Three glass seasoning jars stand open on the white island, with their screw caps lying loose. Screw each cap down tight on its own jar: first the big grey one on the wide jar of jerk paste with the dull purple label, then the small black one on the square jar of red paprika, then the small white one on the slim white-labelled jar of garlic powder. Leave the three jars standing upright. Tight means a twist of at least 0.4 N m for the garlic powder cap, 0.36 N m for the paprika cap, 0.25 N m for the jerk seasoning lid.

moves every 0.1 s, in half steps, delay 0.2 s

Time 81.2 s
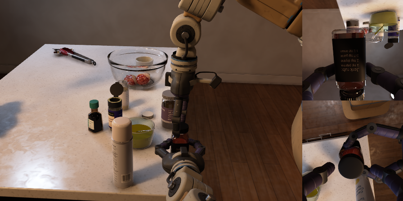C525 R518602427500600500484500401054t500464646i500535646e544516472 L518614427500515599400500500035t500523644i500472647e549604310

R504498498500386500500
R504496498500386500500
R504496498501386502500e505484488
R504498498501384502500
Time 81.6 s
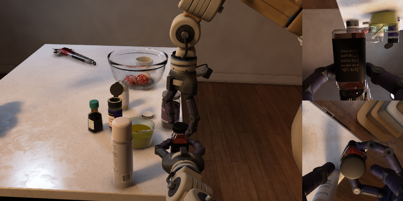C525 R518602427500600500561500421054t500464646i500535646e546513471 L518614427500515599400500500035t500523644i500472647e549604310

R504500498503384505500
R504502498507386510500
R506502499513390516500e509480486
R508504498518388520500
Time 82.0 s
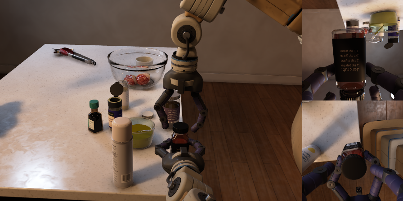C525 R518602427498600500599502489054t500464646i500535646e547510470 L518614427500515599400500500035t500523644i500472647e549604310

R507506496523390522500
R507508496528390521500
R505508497528404519500e500486470
R505504497524426514500e501488472
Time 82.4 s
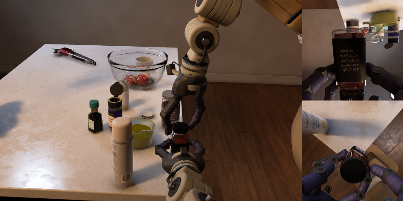C525 R519603428484599505577509563054t500464646i500535646e548507467 L518614427500515599400500500035t500523644i500472647e549604310

R505502497518452508500i500500501
R504500498509478504500
Lt500470486i500549473
hold
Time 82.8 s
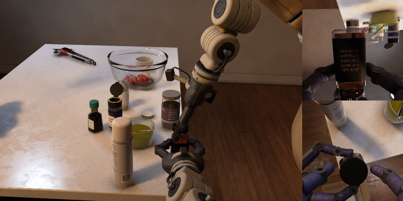C525 R519605427470595509532501595055t500464646i500535646e549504461 L518614427500515599400500500035t500523644i500472647e549604310

hold
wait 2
R503496501
hold
hold
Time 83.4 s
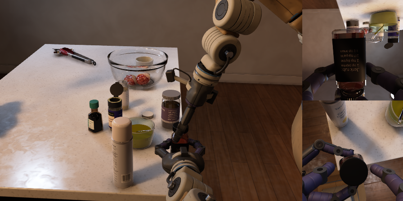C525 R519605427469595509530500595055t500464646i500535647e549504461 L518614427500515599400500500035t500523644i500472647e549604310

hold
R505498497t500505500i500495500
R506498499
R506498499t500505500i500495500
Rt500505500i500494500
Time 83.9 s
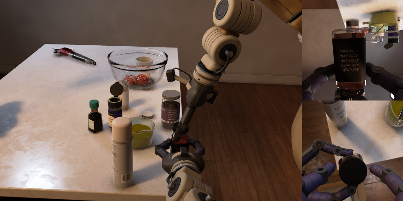C525 R519605427469595509530500595050t500467646i500533647e549504461 L518614427500515599400500500035t500523644i500472647e549604310

Rt500505500i500494500
Rt500505500i500494500
Rt500505500i500494500
Rt500505500i500494500
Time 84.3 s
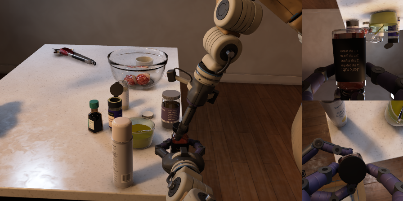C525 R520605428469595509530500595037t500473646i500527647e549504461 L518614427500515599400500500035t500523644i500472647e549604310

Rt500505498i500491497
Rt500516494i500475490
Rt500526488i500462480
Rt500529486i500458476
Rt500527488i500461479
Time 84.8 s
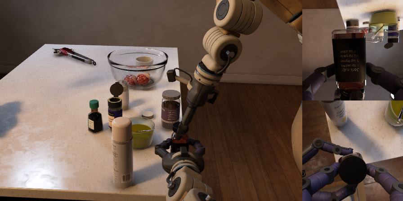C525 R520605428469595509530500595030t500476646i500523646e549504461 L518614427500514599400500500035t500523644i500472647e549604310

Rt500520493i500469486
Rt500514496i500477491
Lt500470487i500549472
hold
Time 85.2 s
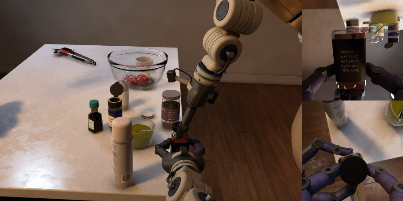C525 R520605428469595509530500595028t500478645i500522646e549504461 L518614427500514599400500500035t500523644i500472647e548604310

hold
hold
R502494499
hold
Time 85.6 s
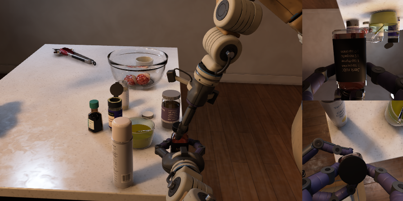C525 R519605428469595509530500595029t500477645i500522646e549504461 L518614427500514599400500500035t500524645i500473646e548604310

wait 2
Lt500484495i500527490
Lt500499500i500501500
Lt500502500i500498500
Lt500504500i500496500
Lt500511500i500491500
Lt500515501i500487500
Lt500511501i500491500
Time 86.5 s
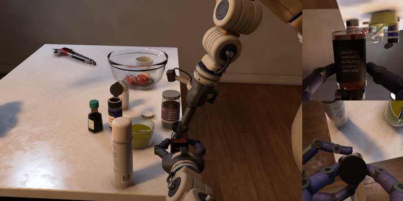C525 R519605428469595509530500595029t500477645i500522646e549504461 L518614426500515599400500500042t500528645i500469647e549604310

Li500496500
hold
hold
R504494503
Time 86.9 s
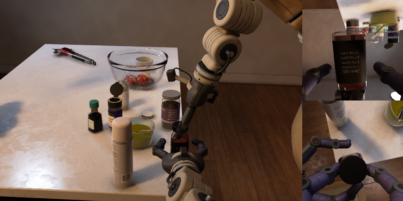C525 R519605428469595509530500595029t500477645i500522646e549504461 L518614427500515599400500500065t500541646i500459647e549604310

R504488512501500502500
R502474529
R501460545
R500446564t500517494i500475490
R499440578t500520492i500471487
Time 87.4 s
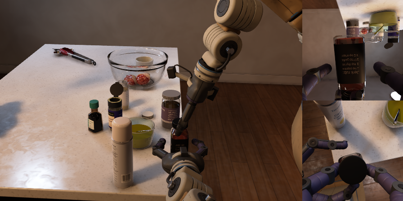C525 R519603430468594510530500595029t500477645i500522646e551503464 L518614426500514599400500500065t500541646i500459647e549604310

R496440589502502499500t500524490i500466484
R493448592t500527488i500462480e563498575
R489452597502504499500t500529486i500458476e561506571
R486460601t500532484i500455473e556516565
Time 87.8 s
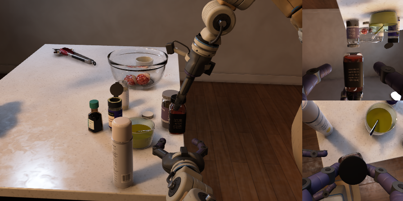C525 R519592446468594509530501595028t500477645i500522646e562500481 L518614427500515599400500500065t500541646i500459647e549604310

R486468601501504502500t500531484e545530562
R484474602501504502500e536540558
R485478603503504501500t500530485
R487484602503504501500
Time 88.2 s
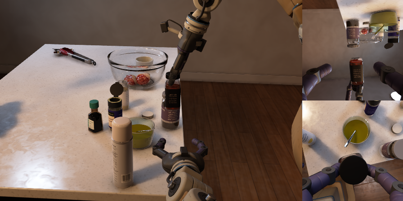C525 R516584467469594510532501595027t500478645i500522646e575503496 L518614427500515599400500500065t500541646i500459647e548604310

R490488603503504501500
R490492603503504501500
R491494605503504501500
R495494605503504501500e516518517
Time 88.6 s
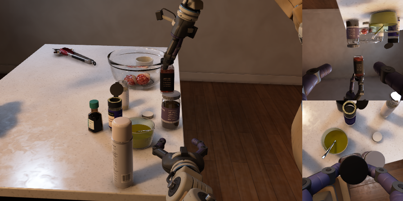C525 R513582488469595510534501594027t500478645i500522646e582511505 L518614427500515599400500500065t500541646i500459647e548604310

R504494605503504501500
R511494605503504501500
R522496604503504501500e514530517
R529498600504504503500e516528517
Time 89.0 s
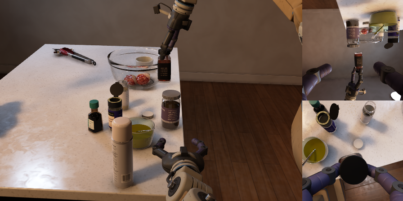C525 R512581511470595511537501593027t500478645i500522646e586516509 L518614427500515599400500500065t500541646i500459647e549604310

R533516594503504501500e513530516
R529542580503504501500e510542518
R522570558e509556520
R514590534e506562519
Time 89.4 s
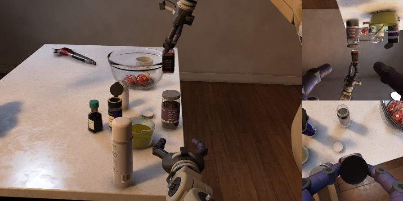C525 R517583532469594512539501592027t500478645i500522646e590522513 L518614427500515599400500500065t500541646i500459647e549604310

R507596512e506556515
R504598500e504554512
R503582496e502546508
R503568496e496536505
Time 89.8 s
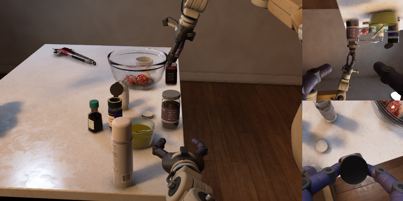C525 R520601541470595513540500592027t500478645i500522646e592534517 L518614427500515599400500500065t500541646i500459647e549604310

R503548496
R503530496503500501500
R503512496
R503502496
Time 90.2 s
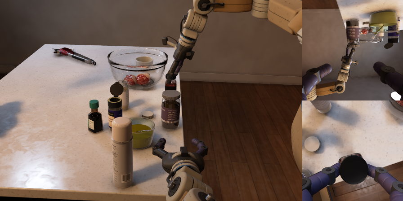C525 R520617541470595513540500592027t500478645i500522646e593541518 L518614427500515599400500500065t500541646i500459647e549604310

hold
hold
R503496496
R503500496
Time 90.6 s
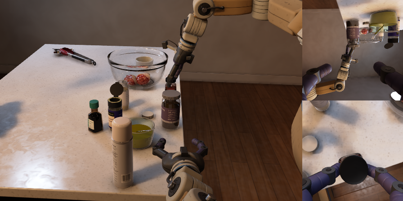C525 R520619541470594514540499592027t500478645i500522646e593542518 L518614427500515599400500500065t500541646i500459647e549604310

R503504496
R504508498
R504508498e491510500
R503506496
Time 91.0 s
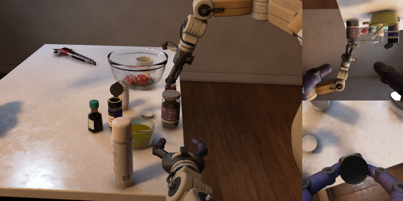C525 R520620540470594514540499592027t500478645i500522646e593542518 L518614427500515599400500500065t500541646i500459647e549604310

R503508496
R501506497
R504508498
R504496498
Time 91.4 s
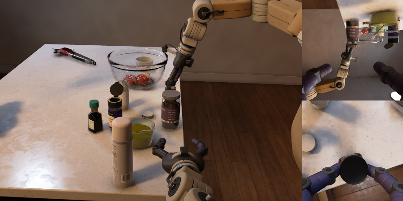C525 R520622541470594514540499592027t500478644i500522646e592544518 L518614427500515599400500500065t500541646i500459647e549604310

R504494498
hold
hold
R504496495
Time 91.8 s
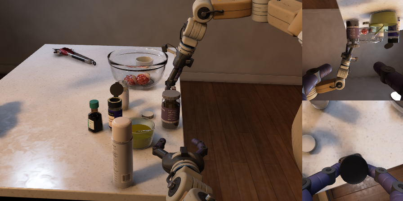C525 R520622541470594514540499592027t500479644i500522646e592544518 L518614427500515599400500500065t500541646i500459647e548604310

hold
Rt500516494i500474489
Rt500500499i500499500
Rt500498500i500502500
Rt500497500i500504500
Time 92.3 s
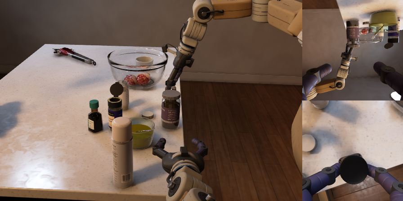C525 R520622540470594514540499592028t500478645i500523646e592544518 L518614427500515599400500500065t500541646i500459647e549604310

Rt500490501i500511500
Rt500483501i500516500
Rt500487501i500512500
Rt500494500i500506500
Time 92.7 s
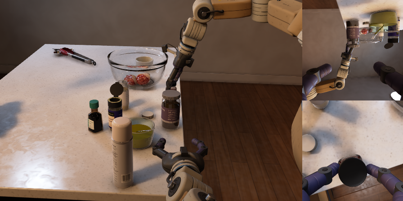C525 R520622540470594514540499592043t500470645i500530646e592544518 L518614427500515599400500500065t500541646i500459647e549604310

Ri500501500
hold
hold
hold
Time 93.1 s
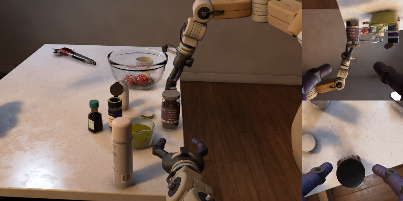C525 R520622540470594514540499592061t500461646i500539646e592544518 L518614427500515599400500500065t500541646i500459647e549604310

hold
hold
R504484498
R504464498
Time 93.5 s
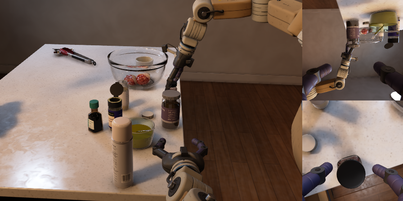C525 R520622540470594514540499592061t500461646i500539646e592544518 L518614427500515599400500500065t500541646i500459647e549604310

R485442494501500502500
R456426485501498506500
R423426480504494512500
R400440475506492515500
